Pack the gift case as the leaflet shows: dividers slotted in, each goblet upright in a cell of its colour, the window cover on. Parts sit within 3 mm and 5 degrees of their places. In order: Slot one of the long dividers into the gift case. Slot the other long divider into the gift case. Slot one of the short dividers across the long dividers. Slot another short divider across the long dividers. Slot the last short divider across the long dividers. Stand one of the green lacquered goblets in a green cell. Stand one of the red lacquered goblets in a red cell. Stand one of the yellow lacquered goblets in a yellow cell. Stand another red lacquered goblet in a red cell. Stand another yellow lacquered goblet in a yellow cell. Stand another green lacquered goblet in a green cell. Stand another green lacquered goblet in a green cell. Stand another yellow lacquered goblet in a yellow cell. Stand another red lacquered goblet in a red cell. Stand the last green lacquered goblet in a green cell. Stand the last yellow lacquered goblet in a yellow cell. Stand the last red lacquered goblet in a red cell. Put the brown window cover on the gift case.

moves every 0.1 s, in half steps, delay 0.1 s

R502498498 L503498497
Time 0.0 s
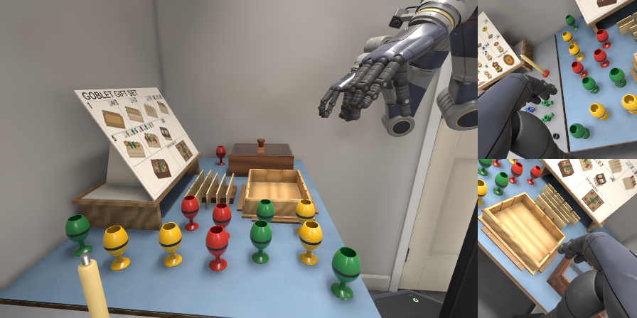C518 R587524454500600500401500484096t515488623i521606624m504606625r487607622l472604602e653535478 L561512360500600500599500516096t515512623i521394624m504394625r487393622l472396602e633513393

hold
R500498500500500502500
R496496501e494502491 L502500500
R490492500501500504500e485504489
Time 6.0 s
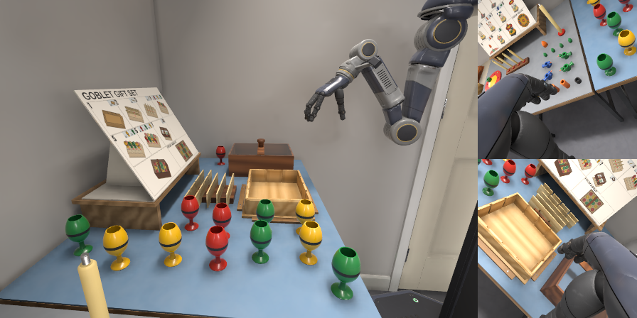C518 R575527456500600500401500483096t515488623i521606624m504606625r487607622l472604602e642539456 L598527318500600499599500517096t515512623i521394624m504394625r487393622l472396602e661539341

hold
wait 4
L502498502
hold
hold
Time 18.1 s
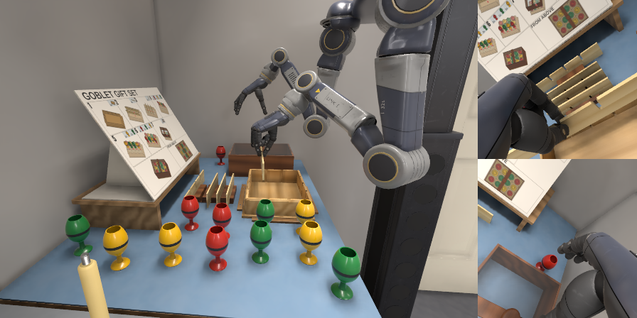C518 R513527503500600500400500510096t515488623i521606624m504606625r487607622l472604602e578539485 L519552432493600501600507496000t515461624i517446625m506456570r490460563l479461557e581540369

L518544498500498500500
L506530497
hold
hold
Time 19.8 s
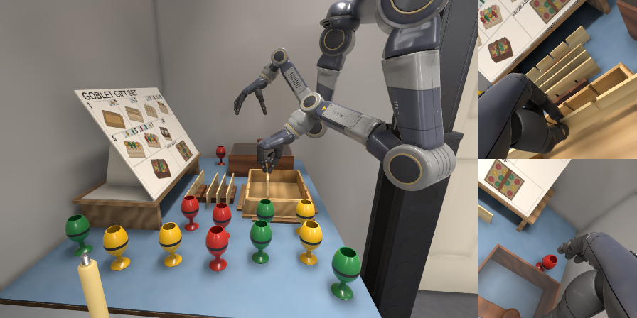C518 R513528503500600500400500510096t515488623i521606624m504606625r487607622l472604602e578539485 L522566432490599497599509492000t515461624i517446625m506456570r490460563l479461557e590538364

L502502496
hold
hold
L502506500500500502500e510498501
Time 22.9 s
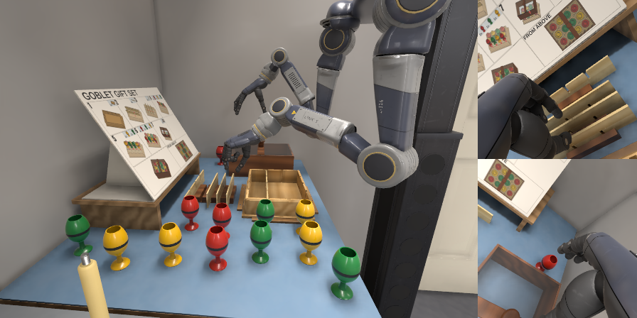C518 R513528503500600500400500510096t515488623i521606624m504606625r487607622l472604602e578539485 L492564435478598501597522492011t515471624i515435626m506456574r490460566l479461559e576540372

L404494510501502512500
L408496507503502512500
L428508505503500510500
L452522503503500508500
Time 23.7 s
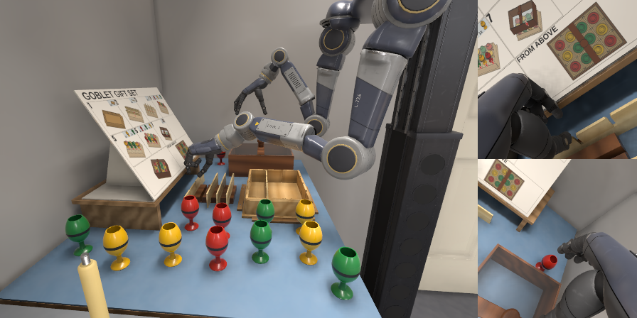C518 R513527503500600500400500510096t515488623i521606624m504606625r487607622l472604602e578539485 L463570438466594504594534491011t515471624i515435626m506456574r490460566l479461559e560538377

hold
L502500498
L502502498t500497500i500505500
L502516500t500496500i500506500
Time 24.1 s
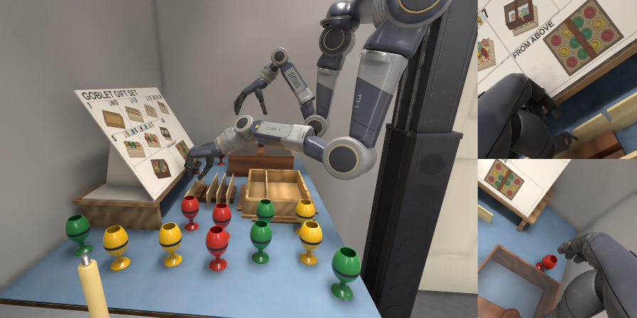C518 R513528503500600500400500510096t515488623i521606624m504606625r487607622l472604602e578539485 L463571437466594504594534491011t515471624i515435626m506456574r490460566l479461559e561538377

L502530500498500502500i500506500
L502534500t500497501i501506500
L502528500t500497501i501506500
L502516500t500496500i501507500
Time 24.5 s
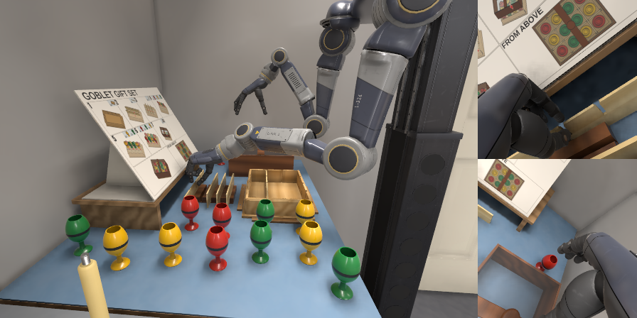C518 R513528503500600500400500510096t515488623i521606624m504606625r487607622l472604602e578539485 L463578438465594503593535490002t515467625i516443626m506456574r490460566l479461559e561538377

Lt500494499i501506499
Lt500494499
L502498498t500497499i500503499
Lt501493498i501508498m500500498r500499498l500500499
Lt501491497i502510496m500500497r500500497l501500497
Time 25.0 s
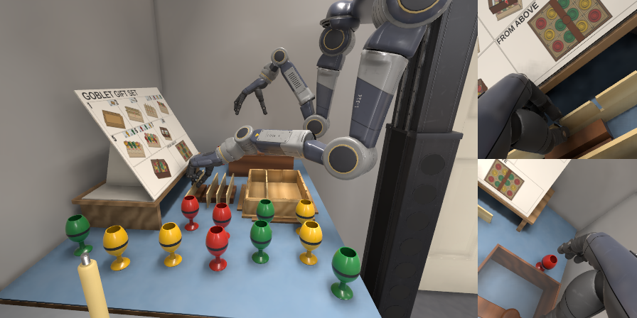C518 R513527503500600500400500510096t515488623i521606624m504606625r487607622l472604602e578539485 L463579438465594503593535490000t515464625i517447626m506456574r490460566l479461559e561539377

Lm500500497
Lt501490497i501509497m500500497r500500497l501500497
Lt501491497m500500497
hold
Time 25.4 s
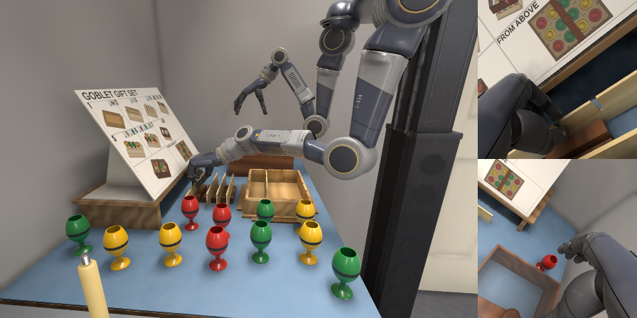C518 R513528503500600500400500510096t515488623i521606624m504606625r487607622l472604602e578539485 L463579437465594503593535490000t515463624i517448626m506456570r491460563l479461556e561539377

hold
hold
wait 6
L502484500
L502466500
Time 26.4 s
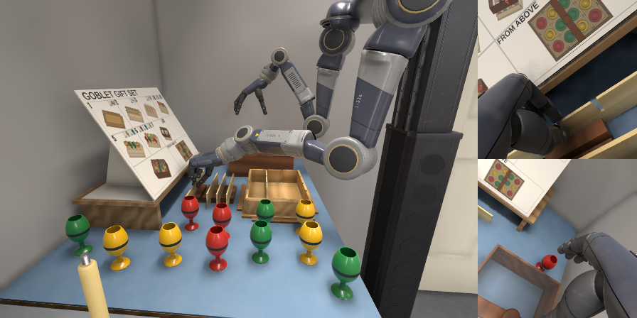C518 R513528503500600500400500510096t515488623i521606624m504606625r487607622l472604602e578539485 L463579437465594503593535490000t515464624i517449625m506456568r491460561l479461555e561539377

L504450498
L510440497500500498500
L530440495500500496500
L548446495499500494500
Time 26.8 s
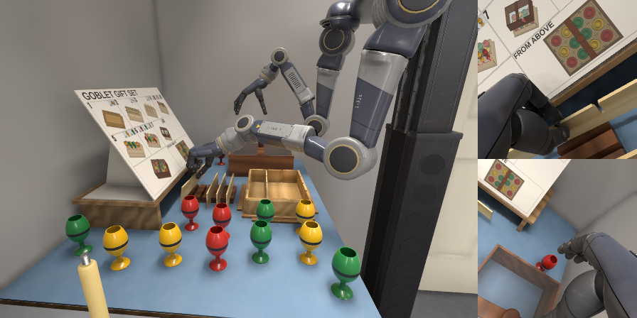C518 R513528503500600500400500510096t515488623i521606624m504606625r487607622l472604602e578539485 L464569437466594503593534490000t515464624i517449625m506456568r491460561l479461555e561539377

L570460493499498492500
L584472492499498492500
L591480489499498490500
L593482489501496490500
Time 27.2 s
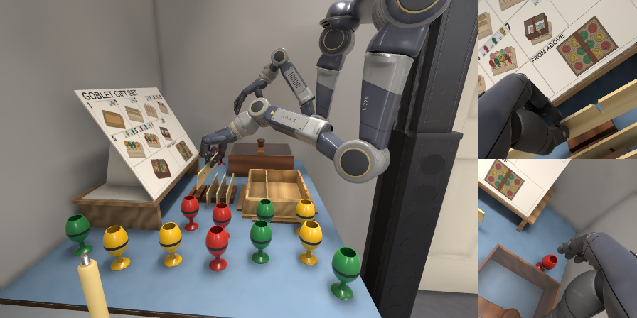C518 R513528503500600500400500510096t515488623i521606624m504606625r487607622l472604602e578539485 L478560436471596502595529491000t515463624i517449625m506456568r491460561l479461555e568540375

L594482491501496490500
L594482491499498488500
L594482491499498488500
L595482488499496490500
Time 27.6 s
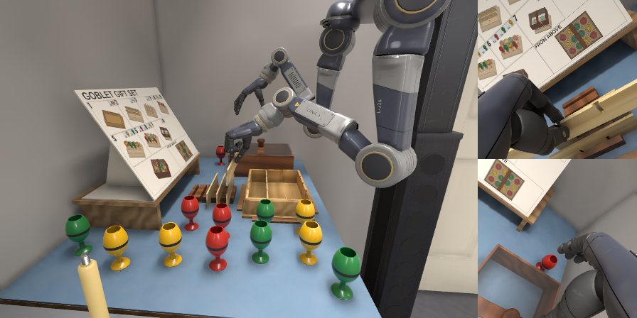C518 R513528503500600500400500510096t515488623i521606624m504606625r487607622l472604602e578539485 L498556434478598502597522493000t515463624i517449625m506456568r491460561l479461555e578540371

L595482488499496490500
L594482491499498488500
L592484491499498488500
L589488489499498490500
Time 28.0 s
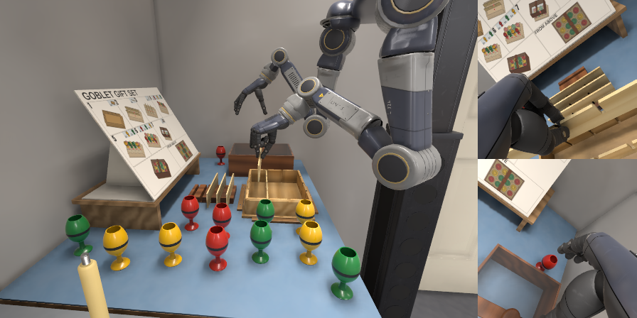C518 R513527503500600500400500510096t515488623i521606624m504606625r487607622l472604602e578539485 L518552432486599502599514495000t515463624i517449625m506456568r491460561l479461555e585539366

L575504490499498492500
L558522494499498494500
L536540496500498496500
L518546498
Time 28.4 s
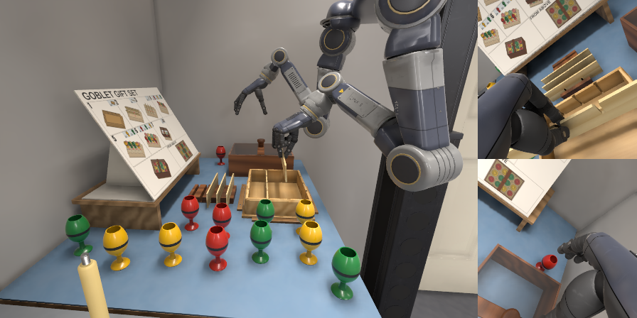C518 R513527503500600500400500510096t515488623i521606624m504606625r487607622l472604602e578539485 L535553430492600501600508496000t515463624i517449625m506456568r491460561l479461555e590538361

L508530499500500498500
hold
hold
hold
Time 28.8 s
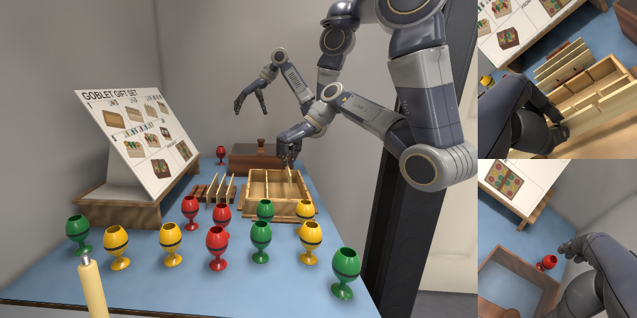C518 R513528503500600500400500510096t515488623i521606624m504606625r487607622l472604602e578539485 L537560430493600501600507497000t515463624i517449625m506456568r491460561l479461555e594536359

hold
L500508500495498507500
L500514500491498513500
L502516502491498515500
L502518502493498513500
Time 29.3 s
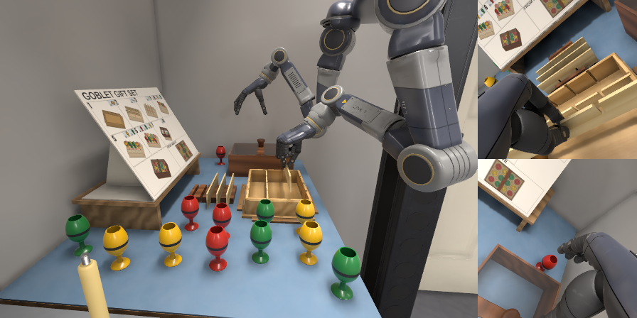C518 R513528503500600500400500510096t515488623i521606624m504606625r487607622l472604602e578539485 L536561430489599497599511497000t515463624i517449625m506456568r491460561l479461555e593537359

L500518500495500509500
L502516500
L504512500
L502506502502500500500
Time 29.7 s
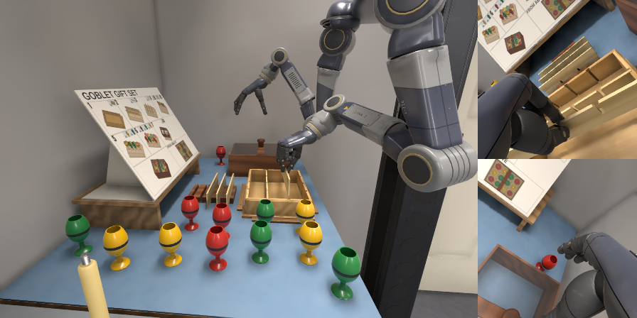C518 R513528503500600500400500510096t515488623i521606624m504606625r487607622l472604602e578539485 L536565430482598493598518497000t515463624i517449625m506456568r491460561l479461555e593537358

L500506500506500499500
L501510494510500499500e529490487
Le527490489
L502502496
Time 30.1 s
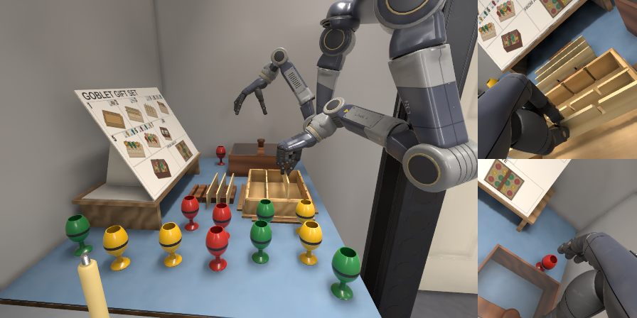C518 R513528503500600500400500510096t515488623i521606624m504606625r487607622l472604602e578539486 L536567430483598497599517498000t515463624i517449625m506456568r491460561l479461555e596536357

hold
hold
hold
L504506498502500502500
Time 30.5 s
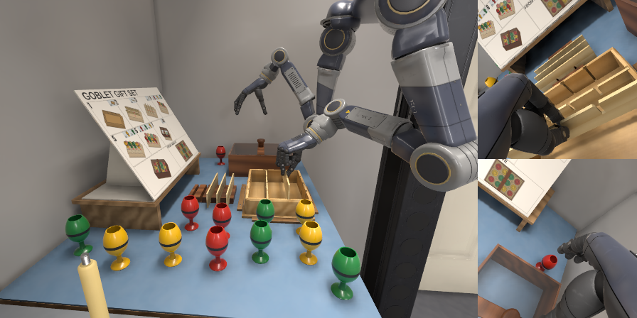C518 R513528503500600500400500510096t515488623i521606624m504606625r487607622l472604602e578539485 L536567430483599498599517498000t515463624i517449625m506456568r491460561l479461555e597535357

L504512498504500502500
L502524498
L502534500
L502538500
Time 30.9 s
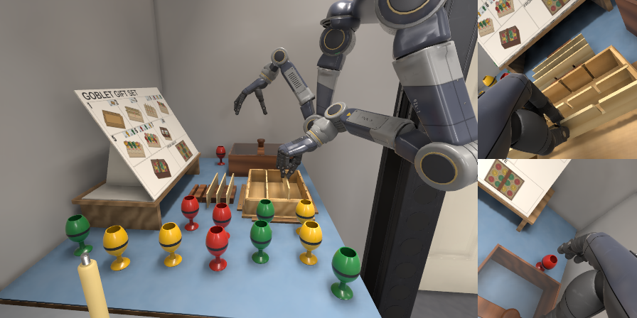C518 R513527503500600500400500510096t515488623i521606624m504606625r487607622l472604602e578539485 L536570430482598500598518498000t515463624i517449625m506456568r491460561l479461555e599534355

L502536500
L502526498
L502514498
L502506500
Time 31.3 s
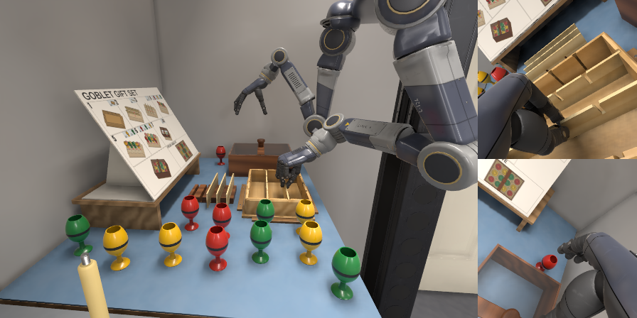C518 R513528503500600500400500510096t515488623i521606624m504606625r487607622l472604602e578539485 L536578430482598500598518498000t515463624i517449625m506456568r491460561l479461555e599534355

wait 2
L502500500t501493498i501506498
Lt500498499i500502499
L502498500t500501500i500499500
L500494500t500502500i500498500
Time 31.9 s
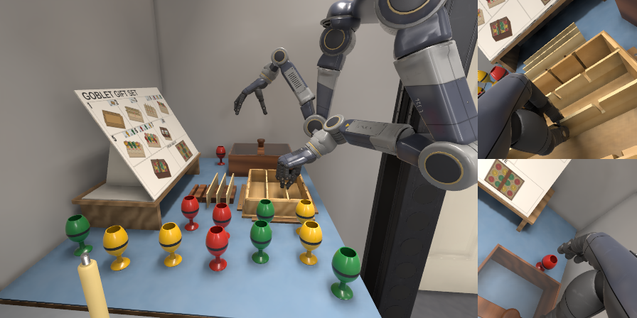C518 R513528503500600500400500510096t515488623i521606624m504606625r487607622l472604602e578539485 L536578430482598500598518498000t515463624i517448626m506456568r491460561l479461555e600534355

L500478500t500503500i500497500
L500460500t500504500i499496500
L494448501t500509500i498488500m500500503r500500502l500500502
L482446500t501506500m500500502l500500503
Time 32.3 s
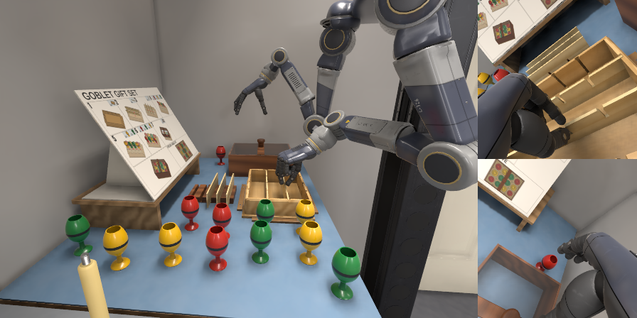C518 R513528503500600500400500510096t515488623i521606624m504606625r487607622l472604602e578539485 L536574430482598500598518498001t514467624i516445626m506456568r491460561l479461555e599534355

L458460502500502498500t500502500m500500502
L434478507500502496500i500497500m500500502r500500502l500500502
L414490509500504496500l500500502
L404492510500504496500m500500502r499500502
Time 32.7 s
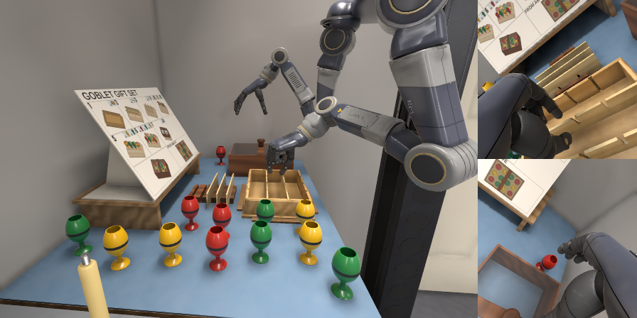C518 R513527503500600500400500510096t515488623i521606624m504606625r487607622l472604602e578539485 L527566431484599500599516497011t515472624i515435625m507456571r491460564l479461558e594536360

L402492508500504496500m500500502
L402492510502504496500
L402494510502504498500
L402494508502504498500
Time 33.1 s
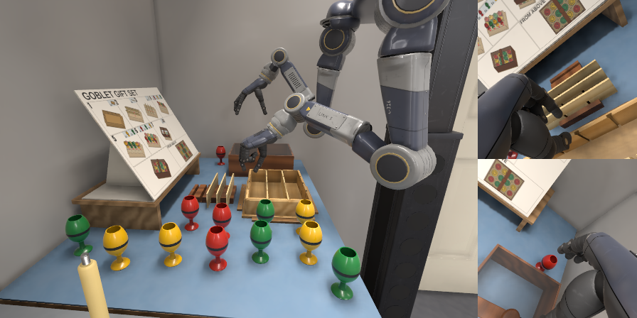C518 R513528503500600500400500510096t515488623i521606624m504606625r487607622l472604602e578539485 L506564433488599500599512494011t515471624i515435626m507456574r490460566l479461560e582540369

L404494508500504496500
L410494507500504496500
L428506507
L450520503502502500500
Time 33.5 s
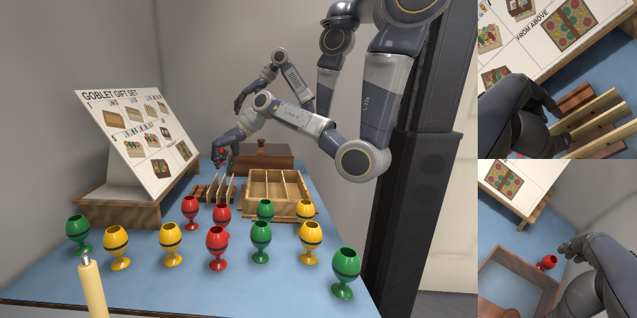C518 R513528503500600500400500510096t515488623i521606624m504606625r487607622l472604602e578539485 L485563435491600500599509491011t515471624i515434626m507456574r490460566l479461560e565539376

L476536500
L494540499
L502528500500500500500
hold
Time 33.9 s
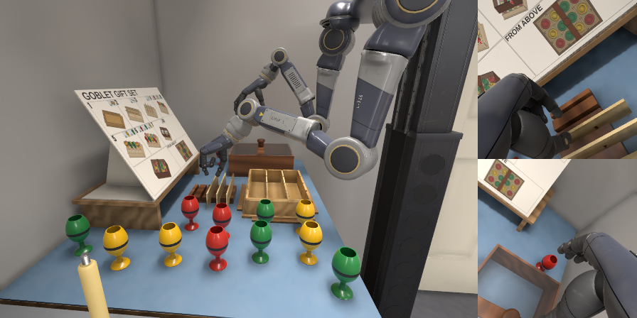C518 R513528503500600500400500510096t515488623i521606624m504606625r487607622l472604602e578539485 L477570436491600501599509490011t515471624i515434626m507456574r490460566l479461560e562539377

L502500500
hold
L502502498t500496500i500504500
L502514500t500495500i500505500
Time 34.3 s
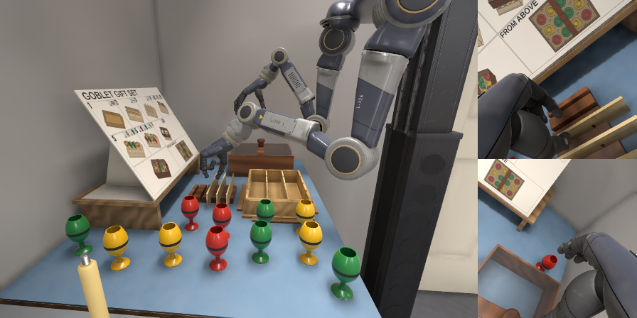C518 R513528503500600500400500510096t515488623i521606624m504606625r487607622l472604602e578539485 L477572436492600501599508490011t515471624i515435626m507456574r490460566l479461560e562539377

L502530500i500506500
L502532500500500502500t500496500i500506500
L502528498t501496500i501506500
L502514500t500496500i501506500
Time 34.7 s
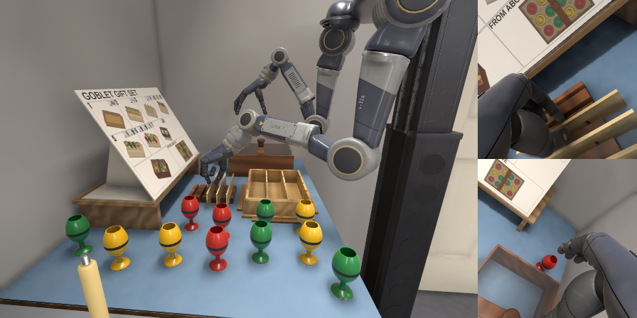C518 R513528503500600500400500510096t515488623i521606624m504606625r487607622l472604602e578539485 L477577436491600501599509490001t515465624i516442626m507456574r490460566l479461560e563539377

L502504500t500496500i501506500
Lt500496500
Lt500499500
Lt501495498i501507497m500500499r500500499l500500499
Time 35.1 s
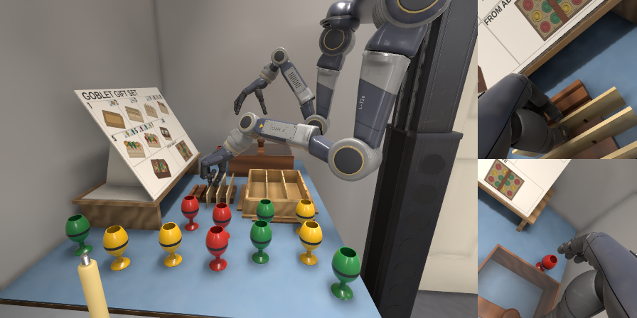C518 R513527503500600500400500510096t515488623i521606624m504606625r487607622l472604602e578539485 L477579436491600501599509490000t515462625i516446626m507456574r490460566l479461560e564539377

Lt501492497i502510496m500500497r500500497l500500497
Lt501491497l501500497
Lt501490497i501509497m500500497r500500497
Lt501491497m500500497r500500498l501499498
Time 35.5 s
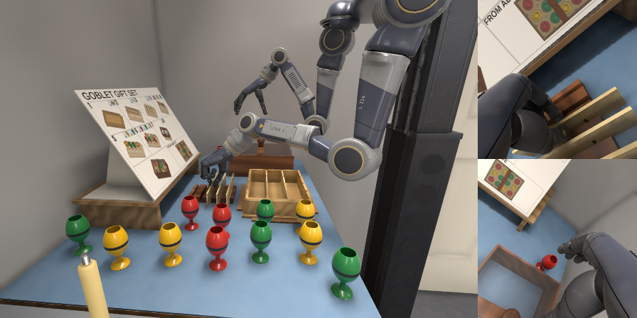C518 R513528503500600500400500510096t515488623i521606624m504606625r487607622l472604602e578539485 L477579436491600501599509490000t515462624i517448625m507456571r490460563l479461557e564539377

hold
hold
hold
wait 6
L502482498
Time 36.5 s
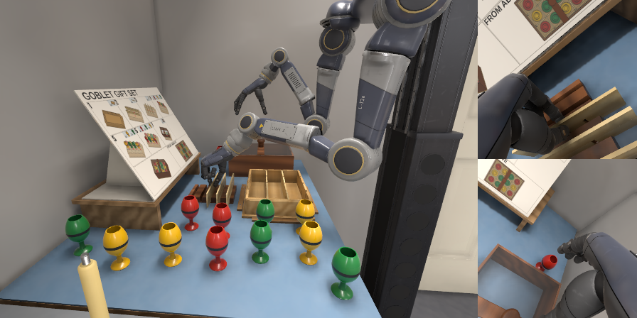C518 R513528503500600500400500510096t515488623i521606624m504606625r487607622l472604602e578539485 L477579436491600501599509490000t515462624i516448626m507456569r490460561l479460555e564539377

L502464498
L504446500
L508436501500504500500
L516440502500512500500
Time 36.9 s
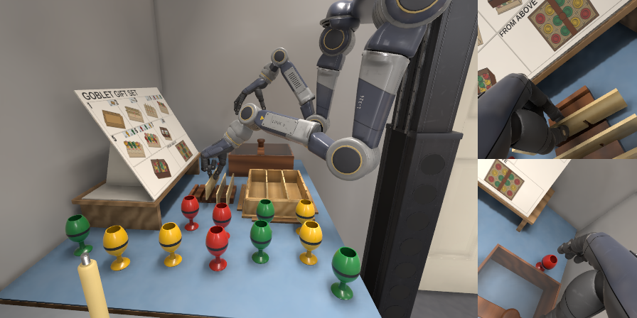C518 R513528503500600500400500510096t515488623i521606624m504606625r487607622l472604602e578539485 L478570436491600501599509489000t515462624i516448626m507456569r490460561l479460555e563539377

L524452502500520500500
L534468503500526498500
L541478504500532500500
L545486506500536500500
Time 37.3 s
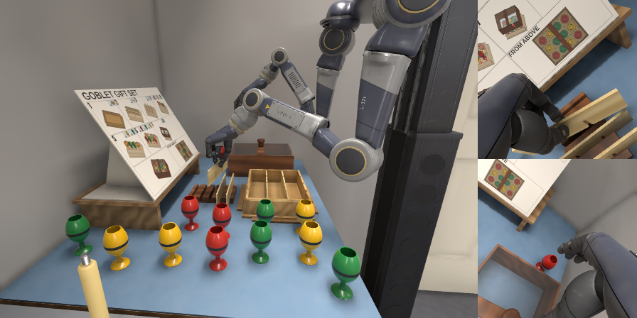C518 R513528503500600500400500510096t515488623i521606624m504606625r487607622l472604602e578539485 L484561437492600502596509473000t515462624i516448626m507456569r490460561l479460555e564539376

L545486506500536500500
L545486506500534500500
L545486508500534498500
L545486506500536498500
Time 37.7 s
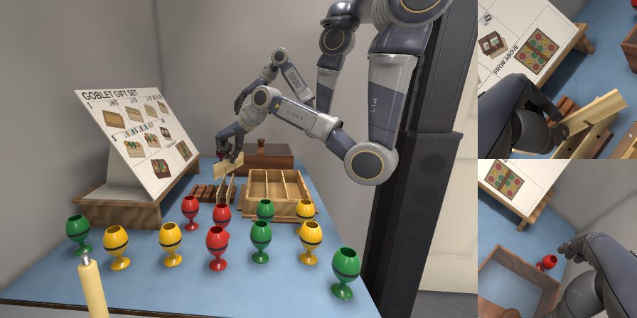C518 R513528503500600500400500510096t515488623i521606624m504606625r487607622l472604602e578539485 L493558439492600504586509449000t515462624i516448626m507456569r490460561l479460555e571540374

L545486506500536500500
L547488505500536500500
L545488506500536500500
L545486506498534498500
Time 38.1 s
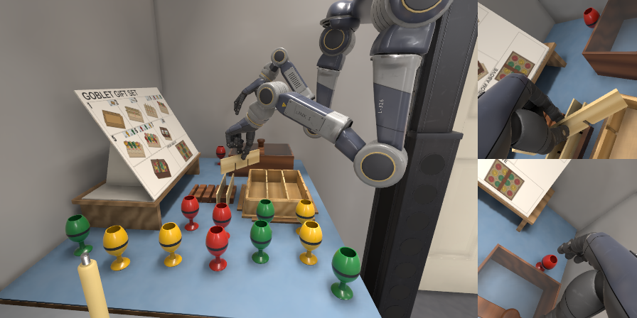C518 R513528503500600500400500510096t515488623i521606624m504606625r487607622l472604602e578539485 L503555440494600506568509428000t515462624i516448626m507456569r490460561l479460555e575540372

L545486506498534498500
L545486506500536500500
L545486506500536500500
L545486506500534498500
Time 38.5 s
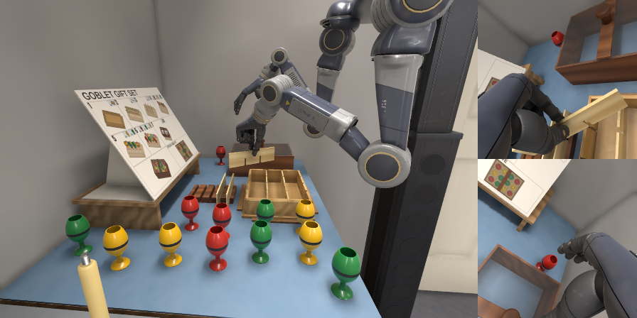C518 R513528503500600500400500510096t515488623i521606624m504606625r487607622l472604602e578539485 L512553442495600507547508412000t515462624i516448626m507456569r490460561l479460555e577540372

L545486506500534498500
L543486506500536498500
L543488508500536500500
L543488508500534500500
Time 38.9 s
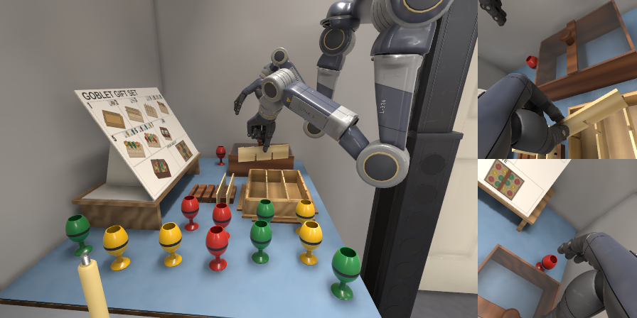C518 R513527503500600500400500510096t515488623i521606624m504606625r487607622l472604602e578539485 L522550443498600507522507403000t515462624i516448626m507456569r490460561l479460555e576540372

L543494506500532498500
L537512504500526498500
L526532503500520500500
L516548500500512500500
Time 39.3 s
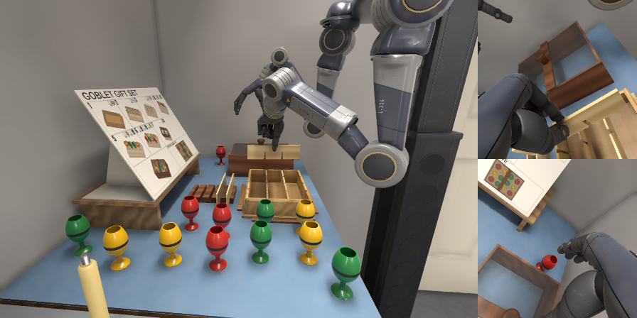C518 R513528503500600500400500510096t515488623i521606624m504606625r487607622l472604602e578539485 L530551445500600507500507400000t515462624i516448626m507456569r490460561l479460555e576540372

L506552499
L502534498
hold
L502500498500500500500
